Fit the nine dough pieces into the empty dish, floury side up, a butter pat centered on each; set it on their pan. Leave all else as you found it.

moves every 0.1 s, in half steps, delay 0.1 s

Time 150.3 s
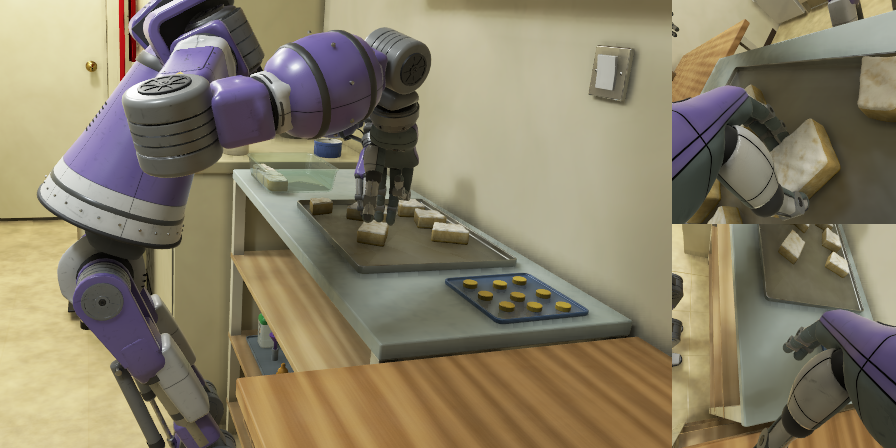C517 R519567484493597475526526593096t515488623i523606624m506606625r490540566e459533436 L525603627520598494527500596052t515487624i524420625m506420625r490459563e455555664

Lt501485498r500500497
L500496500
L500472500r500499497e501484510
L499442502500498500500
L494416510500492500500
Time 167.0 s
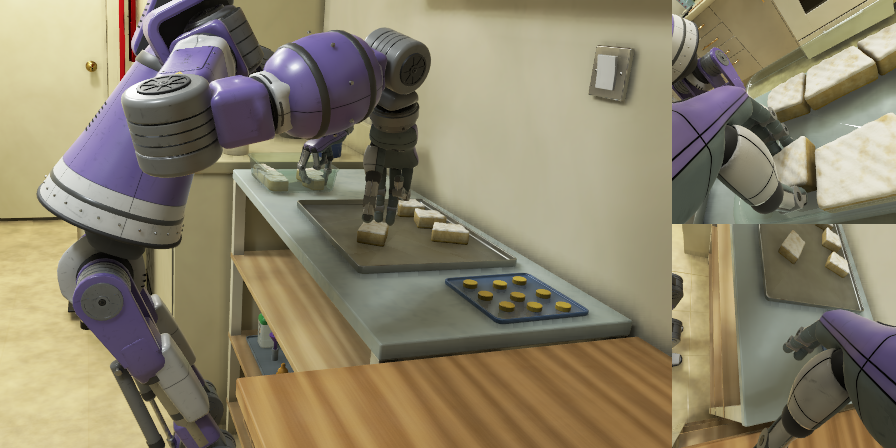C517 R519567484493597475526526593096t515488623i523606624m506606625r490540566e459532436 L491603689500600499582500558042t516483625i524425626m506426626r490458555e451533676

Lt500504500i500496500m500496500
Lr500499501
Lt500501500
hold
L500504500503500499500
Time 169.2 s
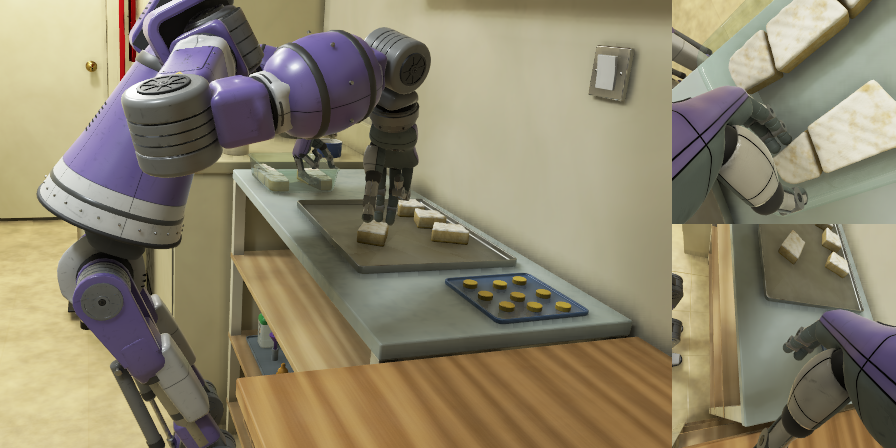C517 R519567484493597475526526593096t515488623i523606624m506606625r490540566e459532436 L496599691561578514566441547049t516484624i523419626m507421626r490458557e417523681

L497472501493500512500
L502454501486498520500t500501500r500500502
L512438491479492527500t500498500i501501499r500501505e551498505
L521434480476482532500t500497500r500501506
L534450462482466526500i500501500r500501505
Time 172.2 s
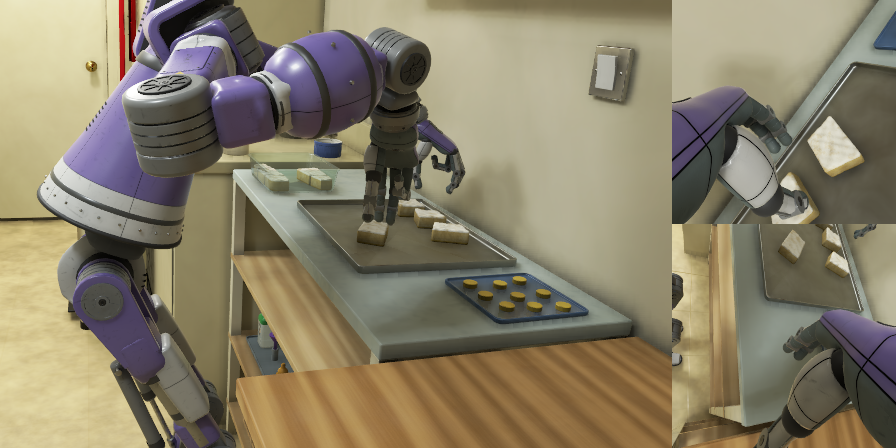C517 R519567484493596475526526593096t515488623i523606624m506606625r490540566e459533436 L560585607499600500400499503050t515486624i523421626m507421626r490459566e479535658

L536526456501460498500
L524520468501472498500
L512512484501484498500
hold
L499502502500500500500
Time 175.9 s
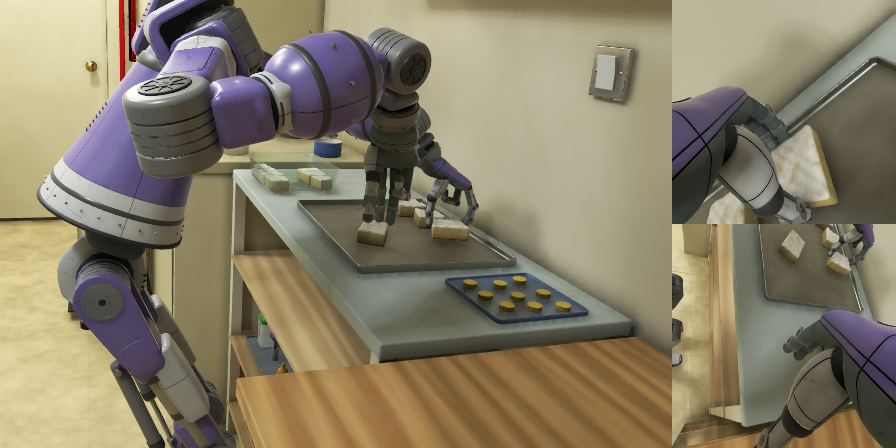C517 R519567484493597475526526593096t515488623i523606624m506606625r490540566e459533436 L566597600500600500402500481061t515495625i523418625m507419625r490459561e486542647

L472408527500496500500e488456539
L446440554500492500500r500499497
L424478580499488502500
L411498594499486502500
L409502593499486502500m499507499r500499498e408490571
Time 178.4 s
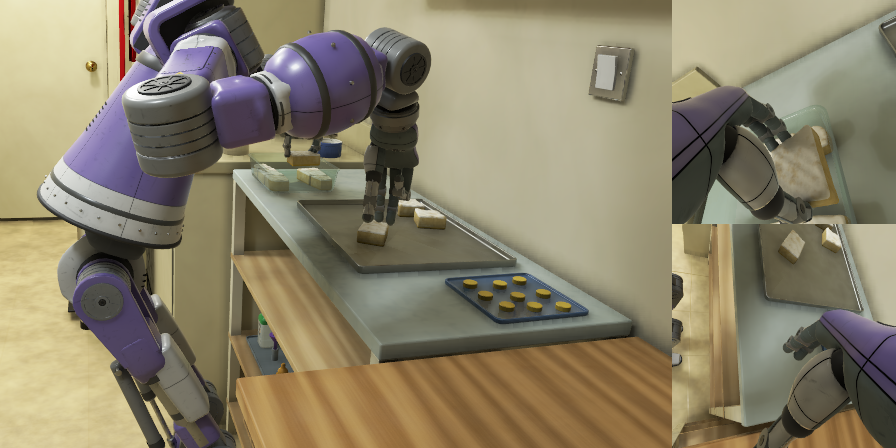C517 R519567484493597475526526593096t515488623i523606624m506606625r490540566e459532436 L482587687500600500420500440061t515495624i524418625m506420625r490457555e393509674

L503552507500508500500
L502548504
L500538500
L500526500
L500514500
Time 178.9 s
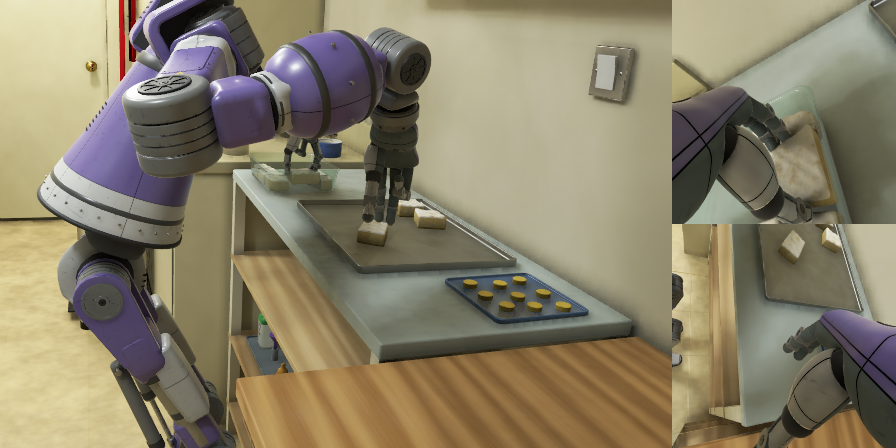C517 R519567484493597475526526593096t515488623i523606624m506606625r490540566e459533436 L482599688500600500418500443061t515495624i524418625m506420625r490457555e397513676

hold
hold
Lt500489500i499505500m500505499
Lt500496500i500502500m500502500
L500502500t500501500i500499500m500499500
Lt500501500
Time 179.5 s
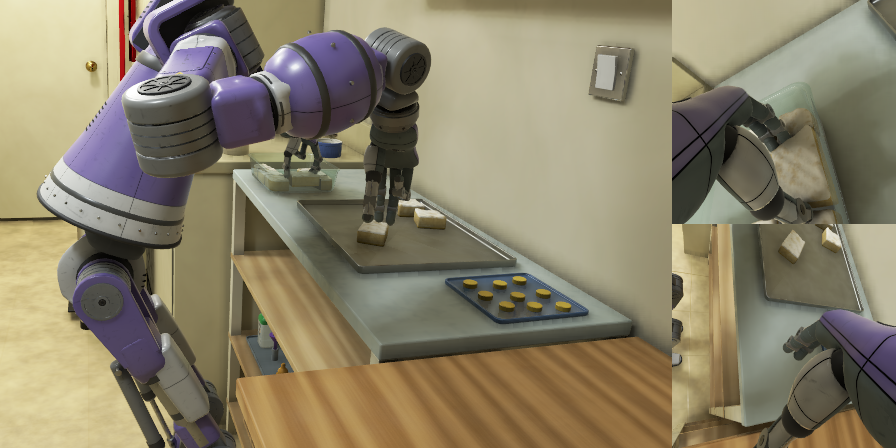C517 R519567484493597475526526593096t515488623i523606624m506606625r490540566e459533436 L482599688500600500418500443062t515496624i524418625m506420625r490457555e397513676

Lt500501500i500497500m500498500
Lt500502500i500496500m500497500
Lt500506500i500490500m500492500r500501502
Lt500506500i500487500m500490500r500501505
Li501485500r500501506
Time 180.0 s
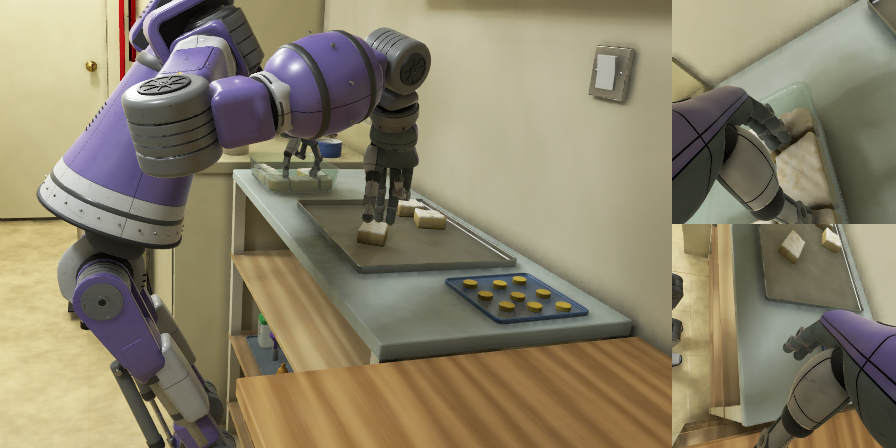C517 R519567484493597475526526593096t515488623i523606624m506606625r490540566e459533436 L482599688500600500418500443072t515502624i523417625m506414625r490458558e397513676

Lt500499500i501485499m500492500r500501506
L503498502t500496500i501485498m500494500r500501505
L503474502t500495500i501485498m500494500r500501504
L509446501500498500500i502485498
L525428485500490500500i501500500m501500500
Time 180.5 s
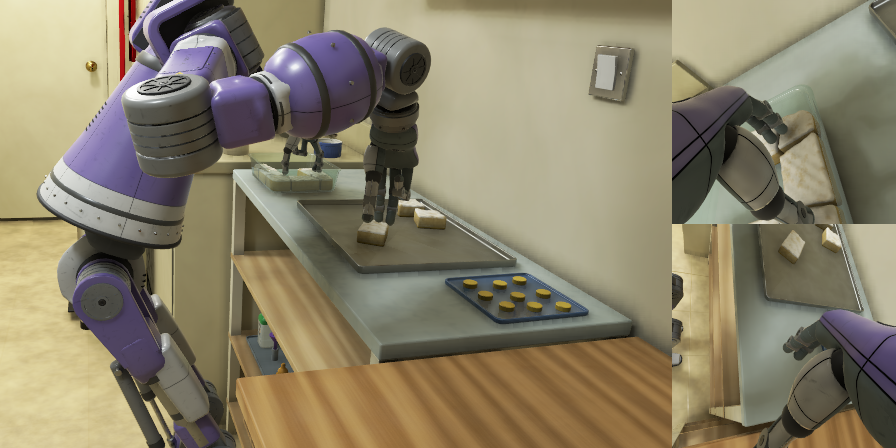C517 R519567484493596475526526593096t515488623i523606624m506606625r490540566e459533436 L483594688500600500419500442081t515499624i524399624m506405625r490460565e395511675

L547426468500480500500i500507501m500503500
L575452449499466502500i499508501
L596484437499456502500
L609498430500452500500i500502500
L609500430500452500500e670566509
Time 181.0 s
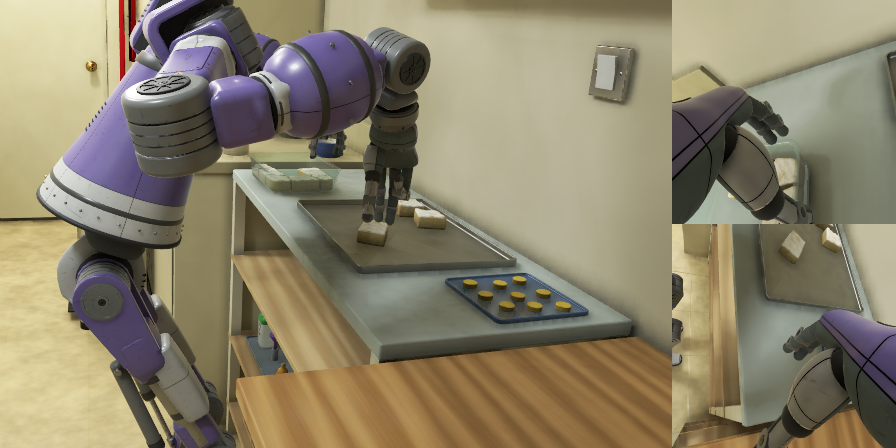C517 R519567484493596475526526593096t515488623i523606624m506606625r490540566e459532436 L503583674500600499441500419076t515498624i524407625m506408625r490460566e418522681

L608500429500452500500i500501500
L609498428503452499500
L610500426502450501500
L609504428502452501500
L600516431500454500500e638508417
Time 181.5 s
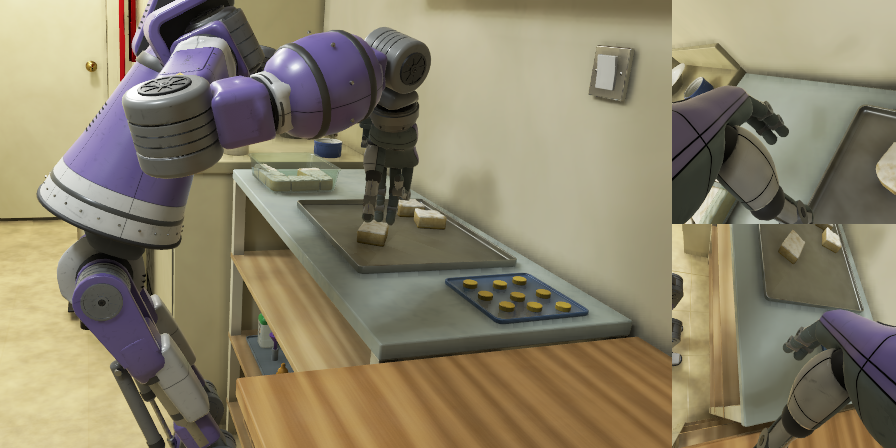C517 R519567484493596475526526593096t515488623i523606624m506606625r490540566e459533436 L532583655500600500483500401075t515498624i524408625m506408625r490460566e463535670

L593526435500458500500e624482414
L571526452503468499500e592476429
L546524470501480498500e557486448
L523514486501490498500e525494473
hold
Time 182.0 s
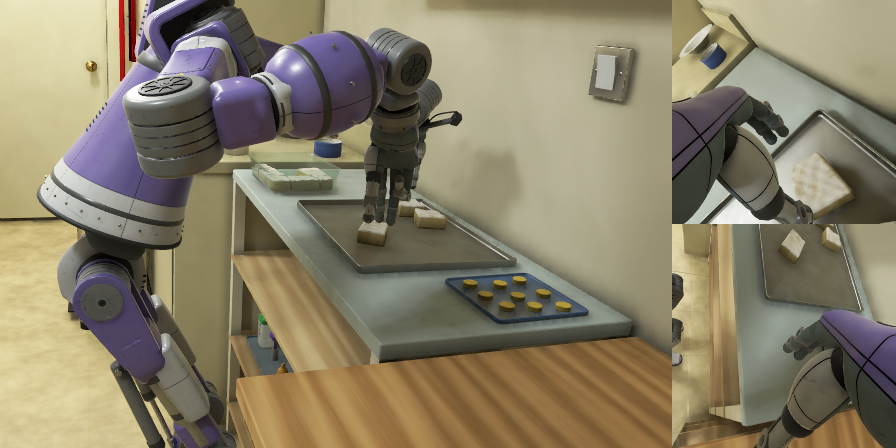C517 R519567484493597475526526593096t515488623i523606624m506606625r490540566e459533436 L548589644500600500509500400075t515498624i524408625m506408625r490460566e484532654

L500502500
hold
L502504501
L502524501
L502544501
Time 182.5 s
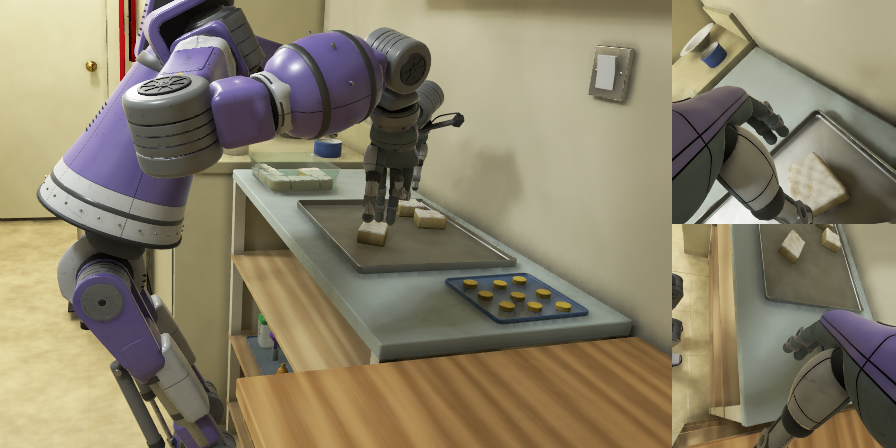C517 R519567484493597475526526593096t515488623i523606624m506606625r490540566e459533436 L549591644500600500509500400075t515498624i524408625m506408625r490460566e485533652

L500552500500498500500
L500548500
L500538500
L500526500
L500514500
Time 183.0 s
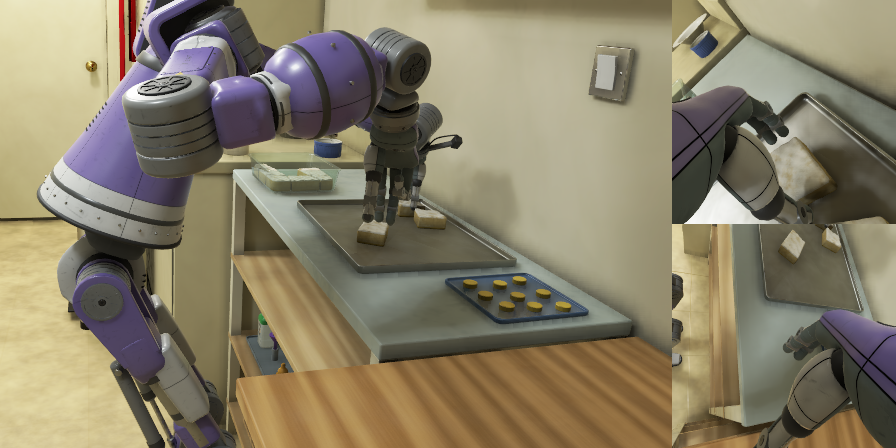C517 R519567484493597475526526593096t515488623i523606624m506606625r490540566e459533436 L549602644500600500510500401075t515498624i524408625m506408625r490460566e485538650

hold
L500500500
hold
Lt500496500i500504500m500503500
Lt500494500i500506500m500505500
Lt500494500i500506500m500505500
Lt500494500i500506500m500505500
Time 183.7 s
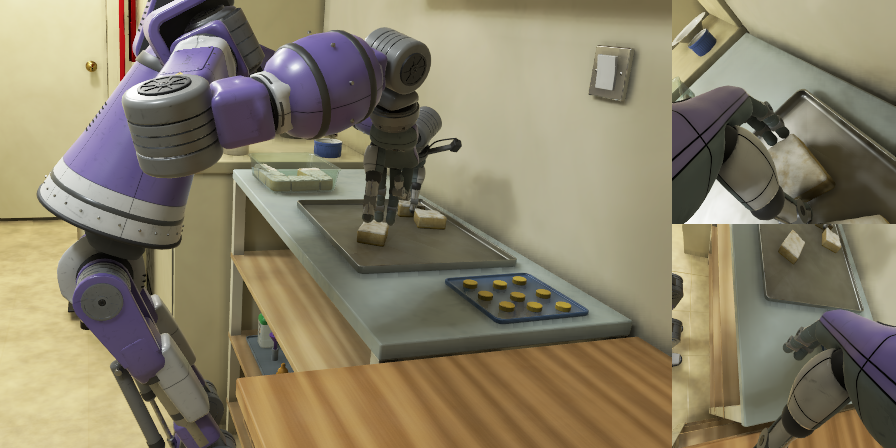C517 R519567484493597475526526593096t515488623i523606624m506606625r490540566e459533436 L549603644500600500510500401067t515494624i524413625m506411625r490460566e485539650

Lt500495500i500506500m500505500
Lt500495500i500506500m500505500
Lt500500501i500500501m500505500
Lt500497500i500501500m500501500
Lt501491500i500504500m500502500r500500499
Lt501485499i499507499m500504499r500500497
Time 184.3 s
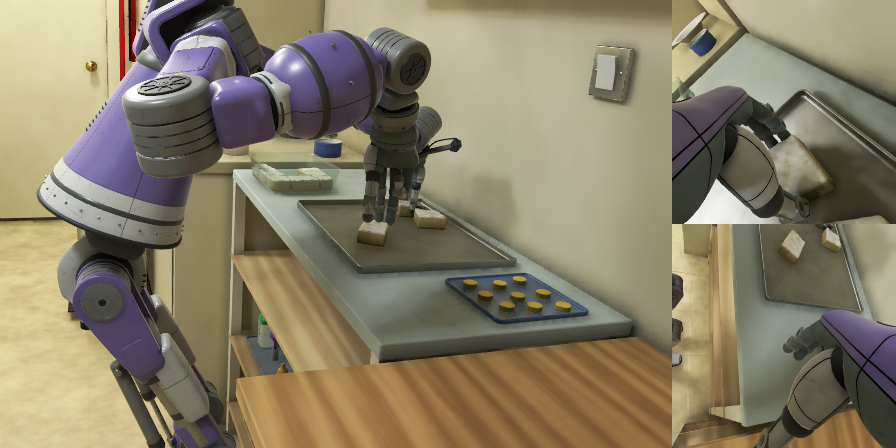C517 R519567484493597475526526593096t515488623i523606624m506606625r490540566e459533436 L549603644500600500510500401059t515491624i524417625m506416625r490460566e485539650

Lt501484499i499508500m500506499
L500496500m500507499r500500497
L500470500t501484499m500507499r500500497
L499440502500502500500i500509499e499468518
L488414512500506500500r500500497e487452534
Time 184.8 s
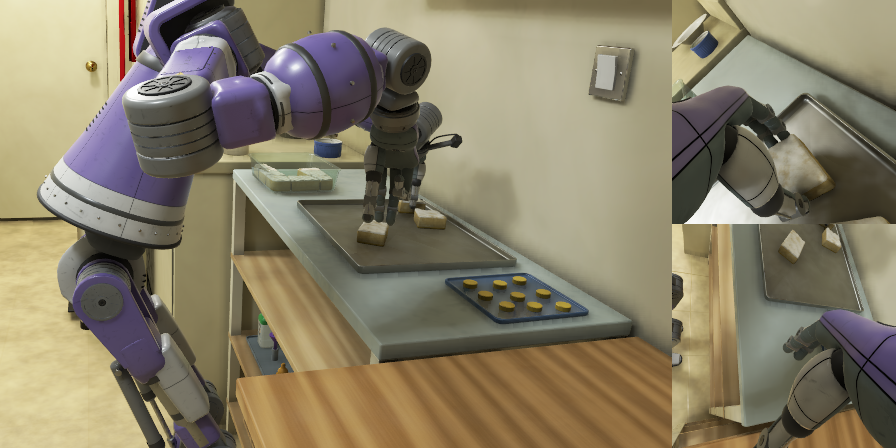C517 R519567484493597475526526593096t515488623i523606624m506606625r490540566e459533436 L549599644500600500510500400057t515489625i524417626m506417625r490460561e485538650

L474408528500512500500e469440551
L447434557500526500500i499508499r500499497e435442577
L421478581499538502500e395462593
L412500592499544502500e372478589
L410500595499544502500r500499499
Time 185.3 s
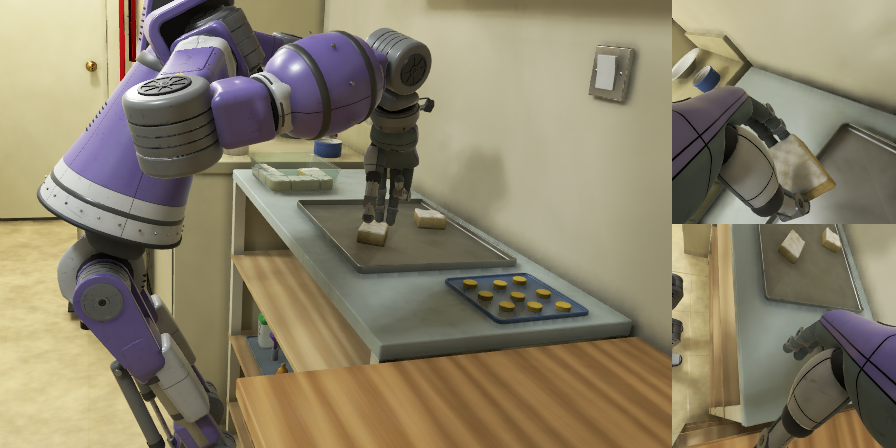C517 R519567484493597475526526593096t515488623i523606624m506606625r490540566e459533436 L534584660501600500483501402057t515489625i524417625m506417625r490459557e464524672

L408504594499544502500
L408502594500544500500
L408502594500544500500r500499499
L410502595500544500500
L410502595500544500500
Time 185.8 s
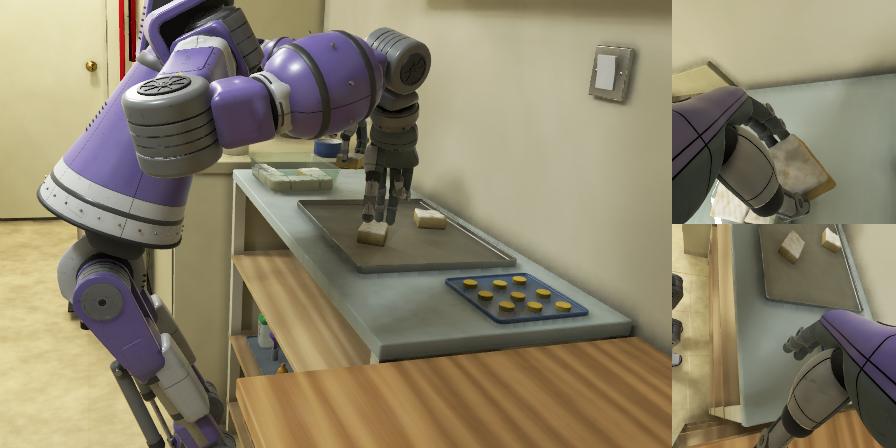C517 R519567484493597475526526593096t515488623i523606624m506606625r490540566e459533436 L511585683500600500447500415057t515489625i524417625m506417625r490458556e431521681

L411502594500544500500
L410502595498544499500
L410502595498544499500
L418502586500542500500
L428502578501538498500
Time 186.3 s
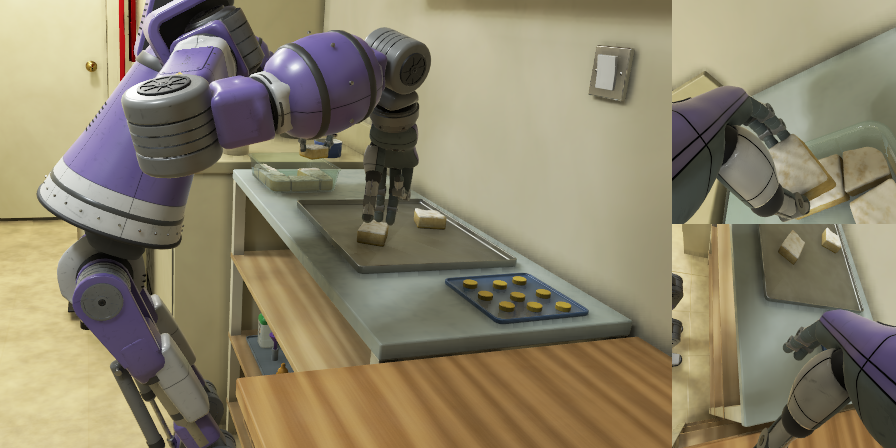C517 R519567484493597475526526593096t515488623i523606624m506606625r490540566e459533436 L487585708500600499418499443057t515489625i524417625m506417625r490457556e399515677

L438500568501532498500e477500491
L453500551500524500500e489508496
L473500530500514500500
L489500510502506501500
hold
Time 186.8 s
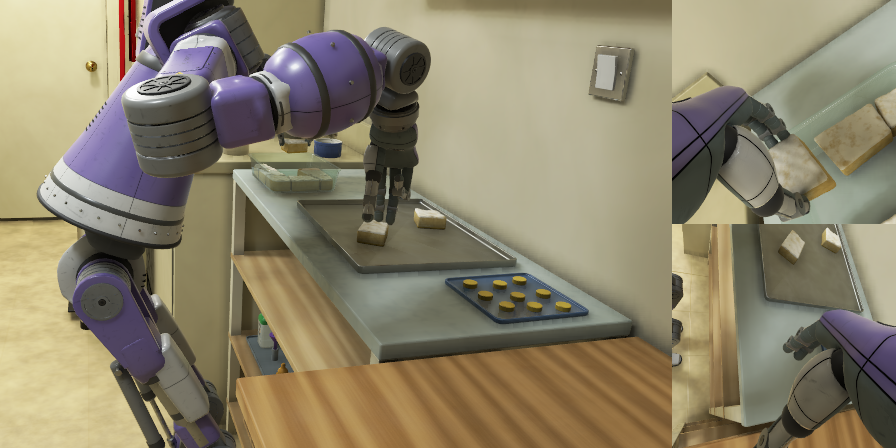C517 R519567484493597475526526593096t515488623i523606624m506606625r490540566e459533436 L474586722500600500407500463057t515489625i524417625m506417625r490457556e394515674

hold
L502520501500498500500
L503542502500496500500
L504552500500496500500
L504550500
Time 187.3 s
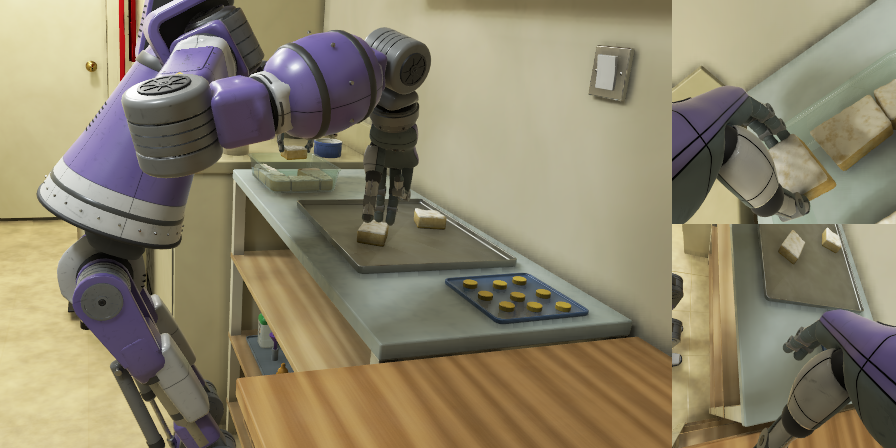C517 R519567484493596475526526593096t515488623i523606624m506606625r490540566e459533436 L475593722500600500408500461057t515489625i524417625m506417625r490457556e396515676

L502546501500498500500
L500538500
L500530500
L500522500
L500510500
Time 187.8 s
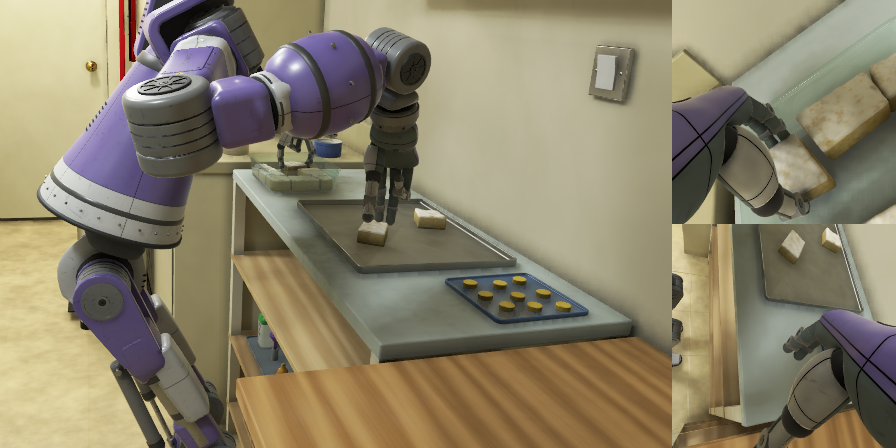C517 R519567484493597475526526593096t515488623i523606624m506606625r490540566e459533436 L475603722500600500408500460057t515489625i524417625m506417625r490457556e401517677

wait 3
Lt500488499i500506500m500505499
Lt500496500i500502500m500502500
Lt500501500i500499500m500499500
Lt500501500i500499500m500499500
Lt500502500i500498500m500498500
Lt500502500i500498500m500498500
Lt500504500i500496500m500496500
Lt500503500r500501503
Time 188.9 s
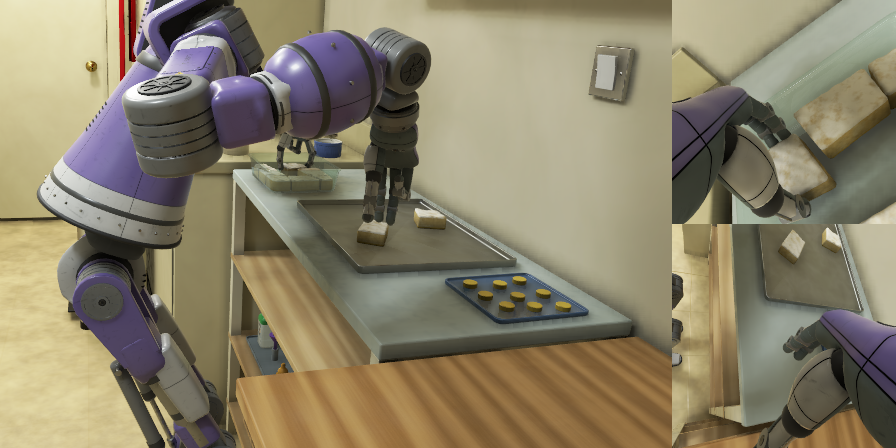C517 R519567484493597475526526593096t515488623i523606624m506606625r490540566e459533436 L475603722500600500408500460063t515493625i524414625m506414625r490457556e401517677

Lr500501505
Lr500501505
L500500500501500498500r500501503
L498498499508500491500r500501502
L497494498516500484500m500498500
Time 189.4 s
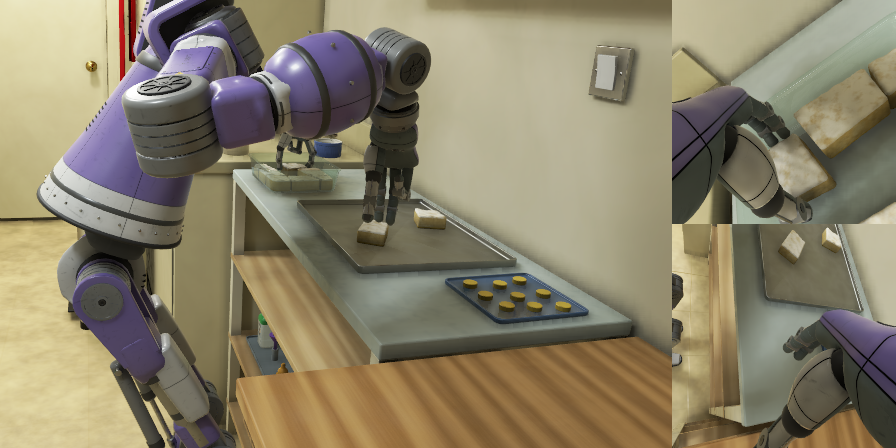C517 R519567484493597475526526593096t515488623i523606624m506606625r490540566e459533436 L475603722501600501408502460068t515495625i524411625m506412625r490459561e399517677

L495494497516498484500m500499500r500500501
L497494498513496487500r500500502
L496496500512496488500m500501500r500500503
L497494498512498488500
Re499500502 L497494498511496490500r500500502e465528484
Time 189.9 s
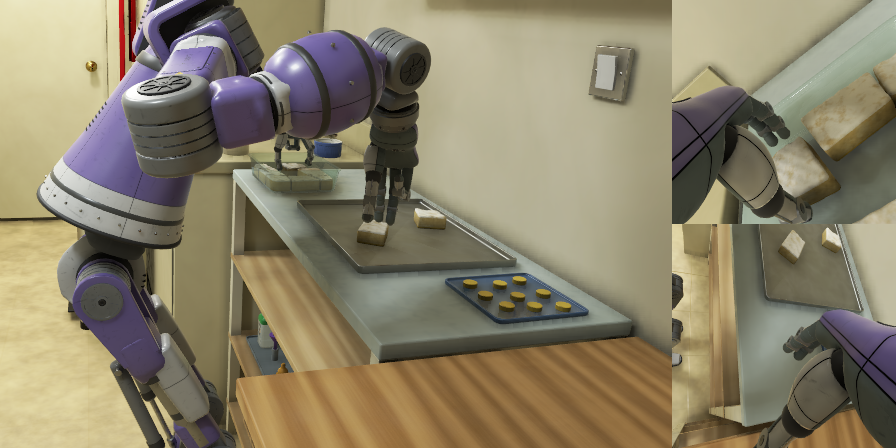C517 R519567484493597475526526593096t515488623i523606624m506606625r490540566e459533436 L474601723514598515410519460069t515495625i524411625m506411625r490459564e395515675

L497494498513494489500
L500496500514490488500e454566468
L504498500515488486500
L507498500513488487500e472570469
L504498500512488488500e479552473
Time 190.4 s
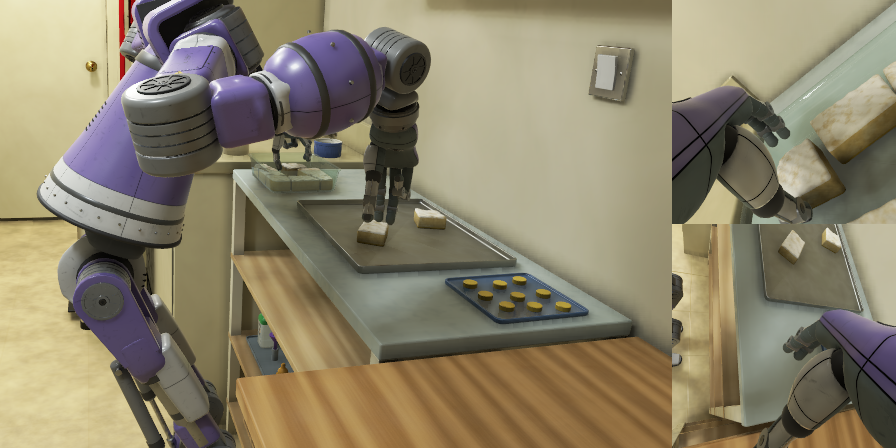C517 R519567484493597475526526593096t515488623i523606624m506606625r490540566e459532436 L474600723522594526415532457069t515495625i524411625m506411625r490459566e385528669

L501498503513486489500e489530484
L500496504512486491500e499492502
L502496504511490493500e510470515
L503496502512490491500e519460523
L507494500511490490500e522460522
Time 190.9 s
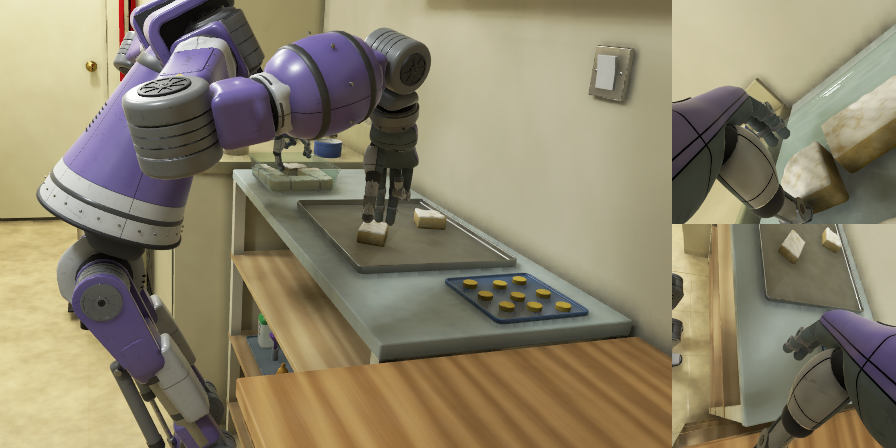C517 R519567484493597475526526593096t515488623i523606624m506606625r490540566e459533436 L475599724526588540425544452069t515496625i524411625m506411625r490459566e385529668

L505496499511492490500e524476519
L508496502511486490500e533478522
L510498506513474489500
L515496509514468492500
L515500509509470496500
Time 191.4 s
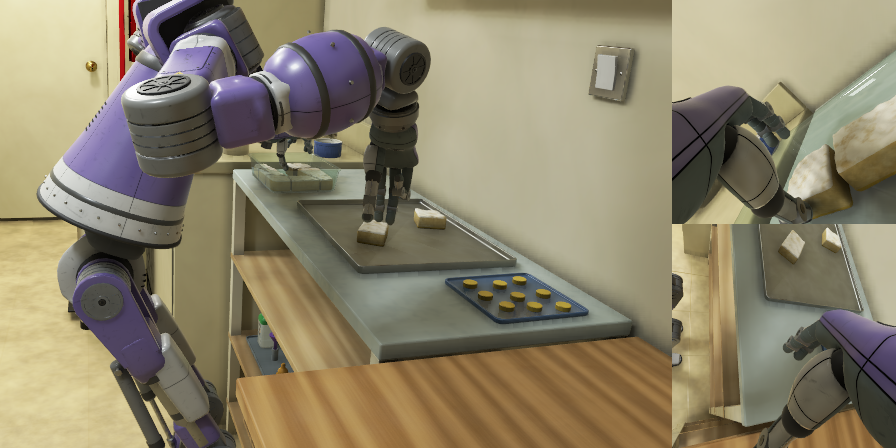C517 R519567484493596475526526593096t515488623i523606624m506606625r490540566e459532436 L477598725527580554438557446069t515496625i524411625m506411625r490459566e397522676

L511500509503476499500
L506502506
Lt502497500
hold
Lt503495500
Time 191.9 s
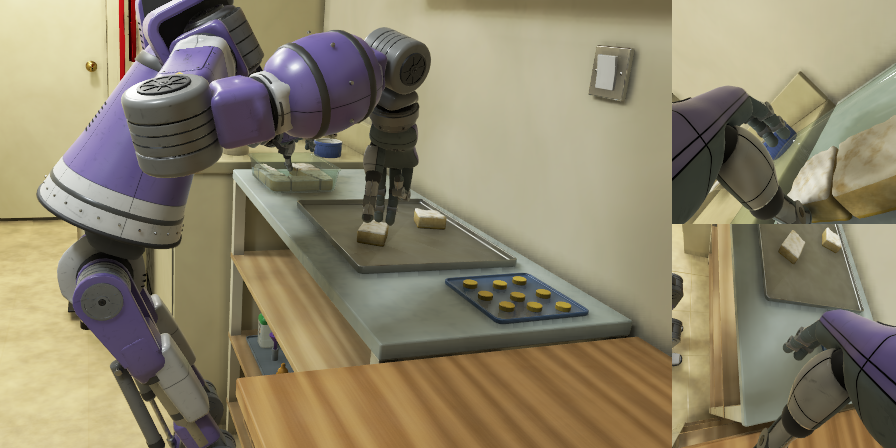C517 R519567484493597475526526593096t515488623i523606624m506606625r490540566e459532436 L479598727520578559446559440071t513498624i524411625m506411625r490459566e404520678

L499498502
L496494500t504494500
L494486499496498502500
L497472501489498510500e462500489
L503454499480500518500e457492486
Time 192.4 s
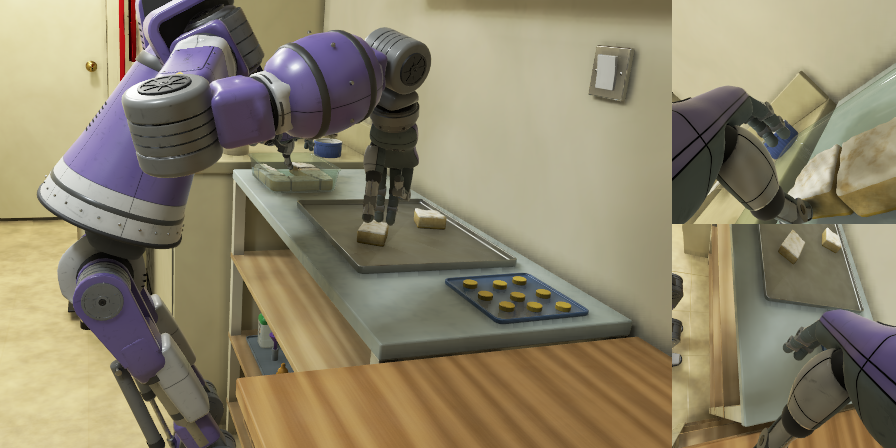C517 R519567484493597475526526593096t515488623i523606624m506606625r490540566e459533436 L478596726518580557446557438067t516494624i524411625m506411625r490459566e399521676

Re501498498 L512440491471502525500t499500501e464486486
L531438467469508524500t498502500
L555460432475516518500
L572482411483518509500t499502500
L577498404486518503500
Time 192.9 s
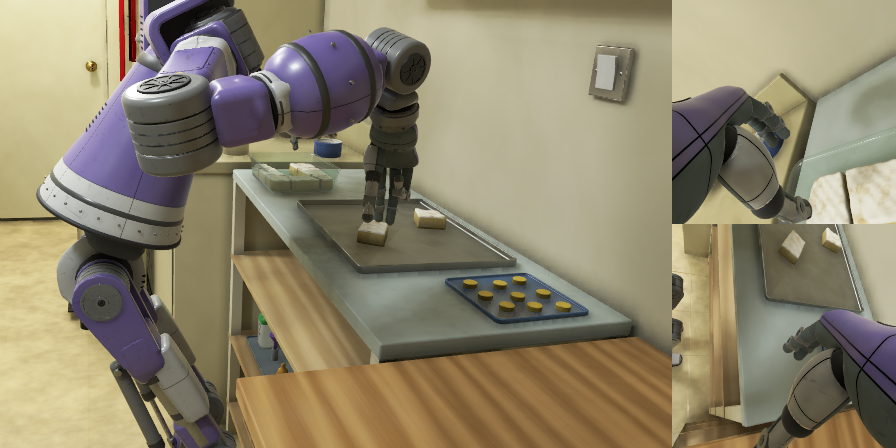C517 R519567484493597475526526593096t515488623i523606624m506606625r490540566e459532436 L486583716506593537432531433068t515494624i524411625m506411625r490459566e398518676

L577500404486518503500
L577500404488518504500
L578500402488516504500
L580500399486516503500e586492517
L578500402486518503500e587490510
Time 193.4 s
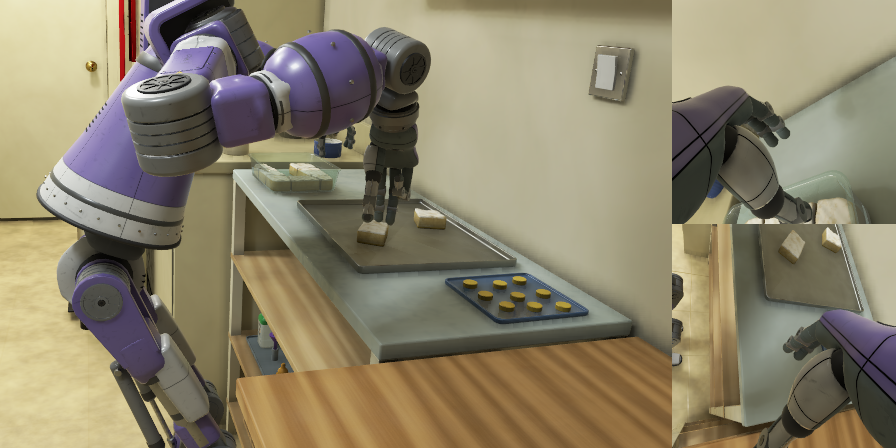C517 R519567484493596475526526593096t515488623i523606624m506606625r490540566e459532436 L505583691507596525422522441069t515495624i524411625m506411625r490459566e412518680

L577498404488518504500e593490505
L577500399488518504500e599492499
L579498400488516504500e603492492
L578498402488516504500e604494483
L579500400489516507500e606496475
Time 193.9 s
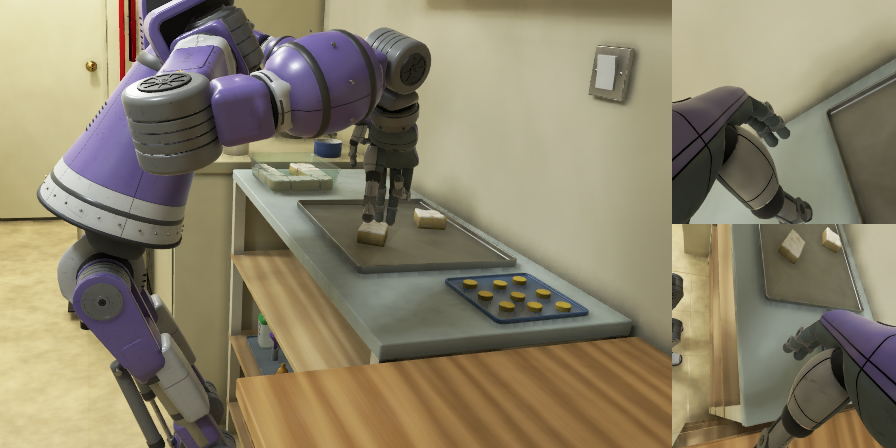C517 R519567484493596475526526593096t515488623i523606624m506606625r490540566e459532436 L528583661506599512412511453069t515495624i524411625m506411625r490459566e444515680

L578500402489516507500e600496469
L579500400490518505500e598498461
L577502404491516504500e593500453
L573514406491516504500e586508449
L563526419493514503500e575516449
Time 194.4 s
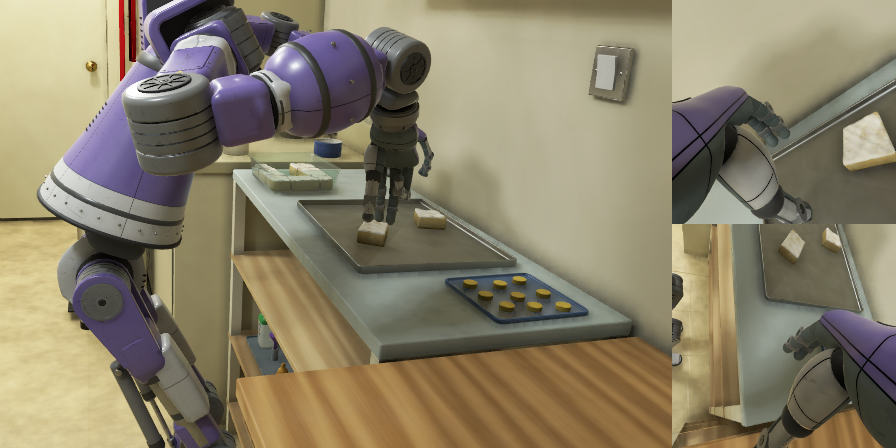C517 R519567484493596475526526593096t515488623i523606624m506606625r490540566e459532436 L547584636501600503406502465069t515495624i524411625m506411625r490459566e466515671

L546528439497510501500
L529520464
L512512484499502497500
hold
hold
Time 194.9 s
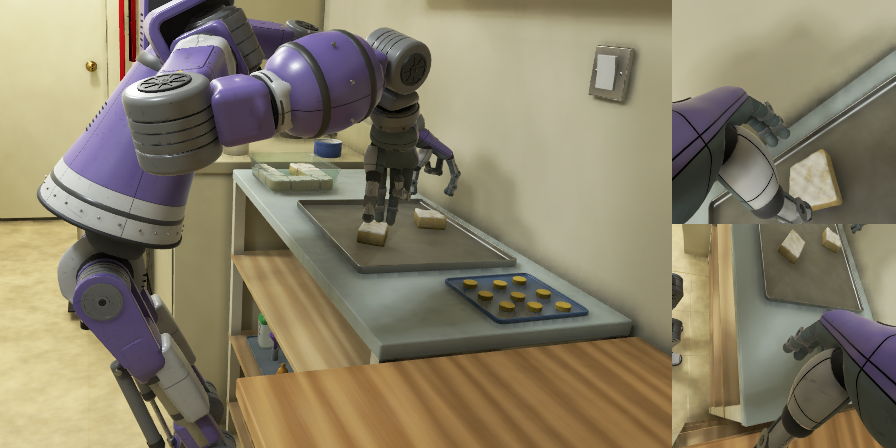C517 R519567484493596475526526593096t515488623i523606624m506606625r490540566e459532436 L558589622500600500404500472069t515495624i524411625m506411625r490459566e479518662

hold
L502522501
L502544501
L500552500
L500546500e507520492
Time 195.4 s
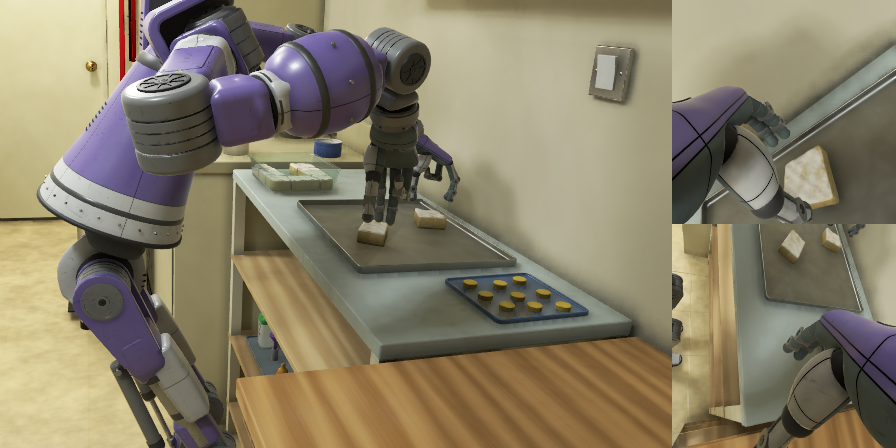C517 R519567484493597475526526593096t515488623i523606624m506606625r490540566e459532436 L558594622500600500404500472069t515495624i524411625m506411625r490459566e479521662

L500536500
L500526500
L500514500
hold
hold
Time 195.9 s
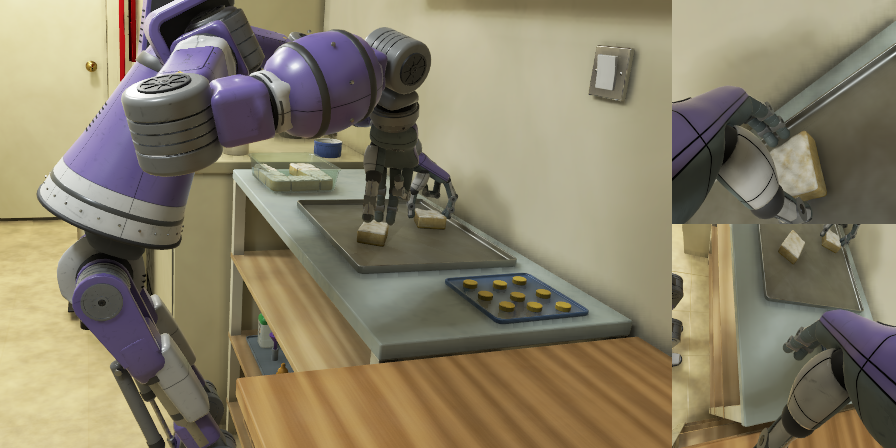C517 R519567484493597475526526593096t515488623i523606624m506606625r490540566e459532436 L558603622500600500404500472069t515495624i524411625m506411625r490459566e480526660

hold
Lt500495500i500505500m500505500
hold
Li500505500m500505500
Lt500496500i500505500m500505500
Lt500496500i500505500m500505500
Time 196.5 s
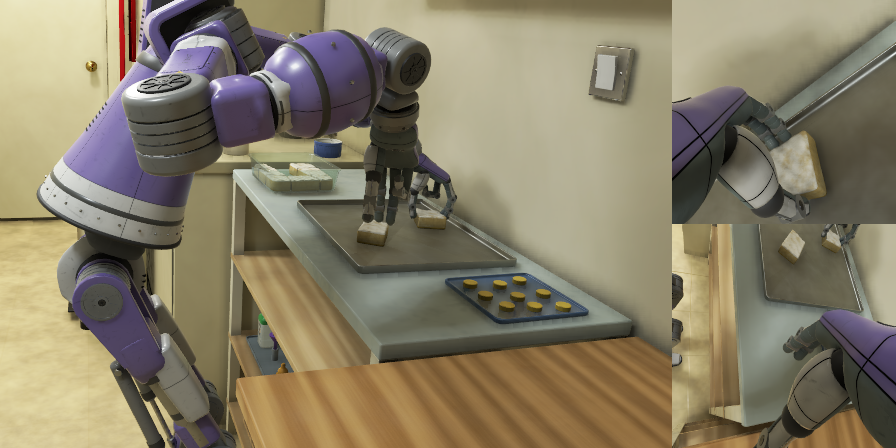C517 R519567484493597475526526593096t515488623i523606624m506606625r490540566e459532436 L558603622500600500404500472058t515490624i524417625m506417625r490459566e480526660

Lt500496500i500505500m500505500
Lt500498500i499501500m500501500
Lt500492500i499503500m500503499r500500499
Lt501486499i499505500m500505499r500500497
Lt501485498i500506499m500506498
Lt501485498i500508499m500508498r500500497
Lt501485498r500500497
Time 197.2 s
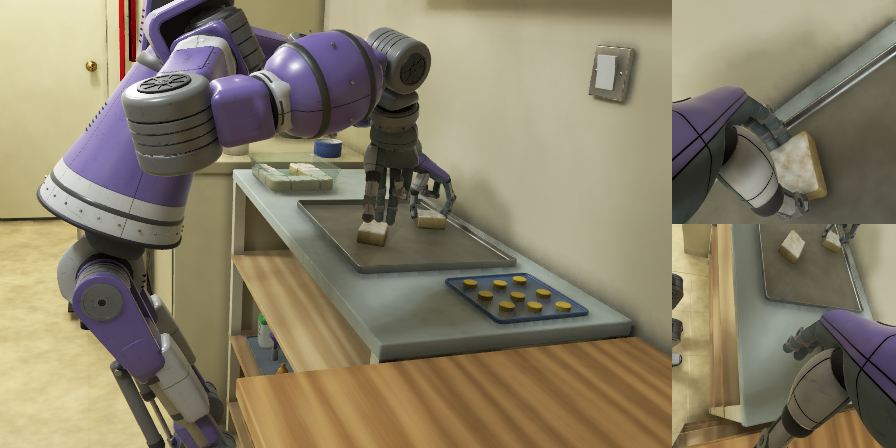C517 R519567484493597475526526593096t515488623i523606624m506606625r490540566e459532436 L558603622500600500404500472053t515488624i524419625m507420625r490459562e480526660

hold
Lr500500497
hold
L500482500r500499497
L500452500
L499424509500506500500
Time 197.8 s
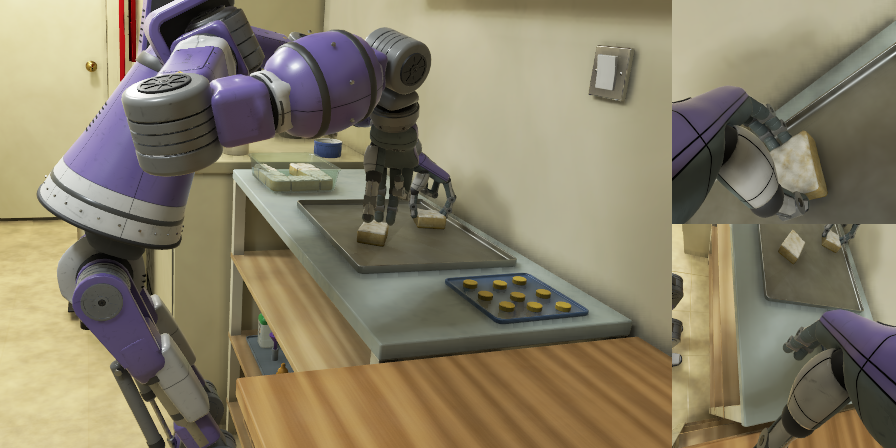C517 R519567484493597475526526593096t515488623i523606624m506606625r490540566e459532436 L558600622500600500404500472053t515488624i524420625m507420625r490459558e479523661

L497410521502518501500r500499499e476444525
L492424540502532501500e461446535
L490460555499544502500
L487494564499552502500
L488498567500554500500
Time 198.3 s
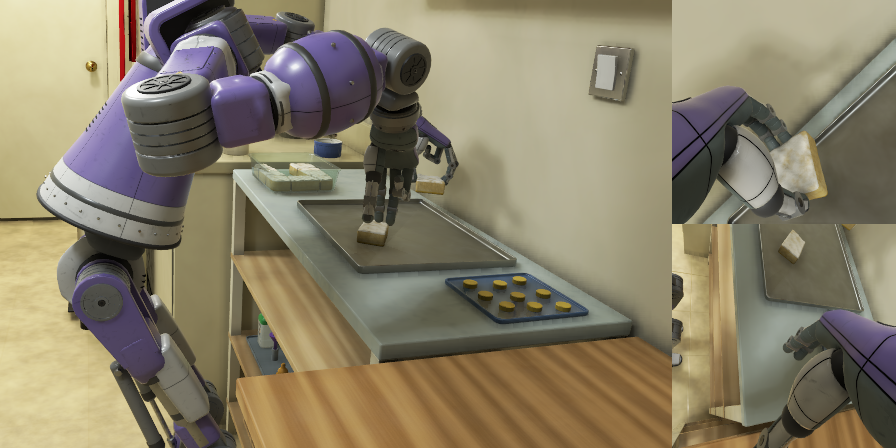C517 R519567484493597475526526593096t515488623i523606624m506606625r490540566e459532436 L557584630500600500400500494053t515488624i524420625m507420625r490458556e471514668

L483500567500552500500
L483500567500554500500
L481502563500554500500
L475502562500554500500
L469502559500554500500
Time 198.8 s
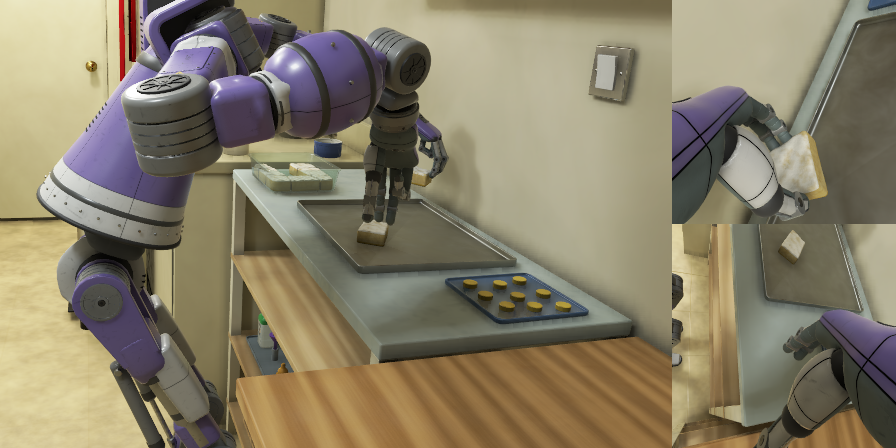C517 R519567484493597475526526593096t515488623i523606624m506606625r490540566e459532436 L552584650500600501412499547053t515488624i524420625m507420625r490458556e460519674

L465502558500556500500
L462502556500556500500e505516496
L458502554500554500500e510508495
L453500551500554500500e511508493
L445504549500556500500e514508492
